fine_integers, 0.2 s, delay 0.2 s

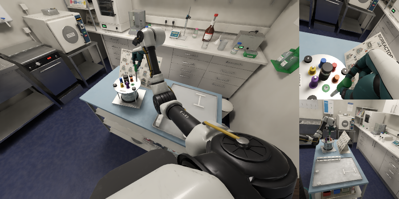R 630 -203 333, -1 24 -97, 97 24 5, 7, tips 15 31 124, 15 61 125, 7 45 63, -10 42 56, -22 41 51. Base. Head -25 50. Camera 63 -36 688, 58 -27 -77, -42 -91 0
62968,-20276,33341,-18275,-23414,-2845,740,1534,3052,12424,1544,6074,12540,685,4511,6276,-982,4241,5622,-2191,4116,5131,0,0,0,-4367,8714

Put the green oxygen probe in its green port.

65378,-17158,31948,-19664,-22330,-2165,0,1683,4461,11987,1781,4573,12035,682,4512,6265,-994,4217,5615,-2139,4077,5168,-1,-2,-1,-4347,8715
